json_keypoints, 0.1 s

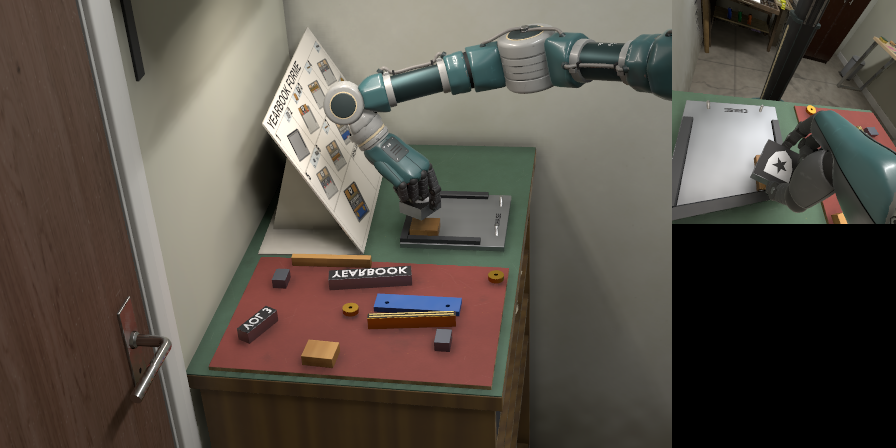R 514 -358 81, -15 -18 -97, -78 63 0, 27, tips 14 18 124, 15 76 125, 6 45 63, -10 42 56, -22 41 51. Base. Camera 476 1348 1096, 9 -85 -52, -99 -6 -9
{"arm": {"points": [531.6, -336.3, 197.8, 532.2, -372.9, 81.1, 495.6, -343.1, 81.1], "thumb": [14.1, 18.1, 124.4], "index": [14.9, 76.0, 125.4], "middle": [6.4, 44.8, 63.0], "ring": [-10.3, 42.0, 56.3], "little": [-21.6, 41.0, 51.1]}, "base": [0.0, 0.0, 0.000]}

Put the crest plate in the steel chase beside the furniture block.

{"arm": {"points": [514.8, -358.8, 198.7, 519.0, -391.4, 82.2, 489.0, -379.8, 82.3], "thumb": [18.9, 60.5, 108.2], "index": [21.4, 32.9, 107.6], "middle": [6.4, 44.5, 63.1], "ring": [-10.5, 42.2, 56.1], "little": [-21.1, 41.0, 51.0]}, "base": [-0.1, 0.0, 0.000]}
